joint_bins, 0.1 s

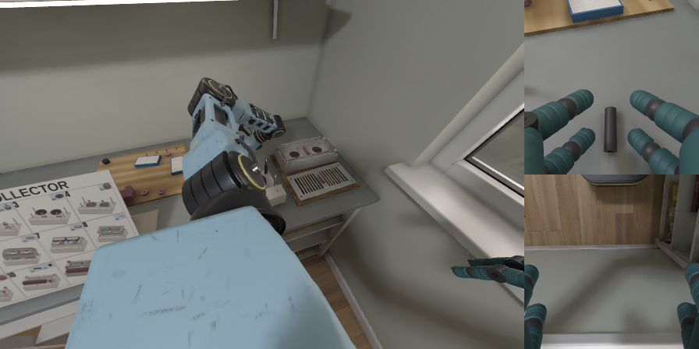R joints 108 22 -87 99 108 -97 -12, 411 -21 275, 0 0 -100, 0 100 0, 112, tips 19 -66 131, 19 66 131, -19 66 131, -19 -66 131. L joints 33 94 -73 78 74 -99 -119, 134 674 57, -78 23 -58, 28 96 0, 28, tips 18 22 131, 19 -22 131, -19 -22 131, -19 22 131. Torso joints 700. Base. Head 72 49. Camera 77 77 578, 20 63 -75, 95 -30 0

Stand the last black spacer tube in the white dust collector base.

128 128 128 128 128 128 128 255 128 128 128 128 128 128 128 128 128 128 128 128 128 128 128 128 127 127 130 64 128 128 128 128 128 128 128 128 128 128 128 128 128 128 128 128 128 128
